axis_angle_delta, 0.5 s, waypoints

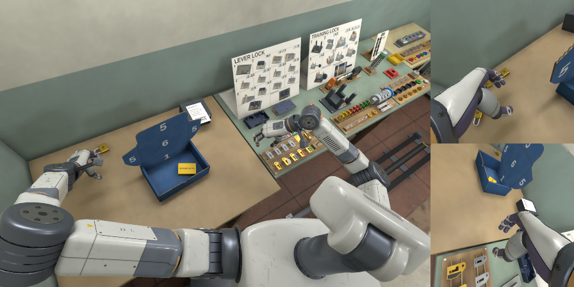R 519 -51 112, 2 0 -100, 13 99 1, 46, tips 15 16 124, 24 77 125, 6 78 125, -10 40 67, -21 39 59. L 381 601 103, 9 -22 -97, -93 -36 0, 56, tips 15 -11 125, 24 -82 125, 6 -82 125, -10 -40 67, -22 -39 60. Base. Camera -4 271 934, 52 -11 -84, -2 -99 12

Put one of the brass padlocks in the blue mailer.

right position: 0.0 0.0 0.0; rotation: 0.74 0.68 0.02 0.1; gripper: 4.7; thumb: 0.0 -0.1 0.0; index: 0.0 0.0 0.0; middle: 0.0 0.0 0.0; ring: 0.0 0.0 0.0; little: 0.0 0.0 0.0
left position: 12.3 2.8 -1.0; rotation: 0.05 0.05 1.00 11.7; gripper: 5.6; thumb: 0.0 0.0 0.0; index: 0.0 0.0 0.0; middle: 0.0 0.0 0.0; ring: 0.0 0.0 0.0; little: 0.0 0.0 0.0
base: 0.0 0.0 0.0
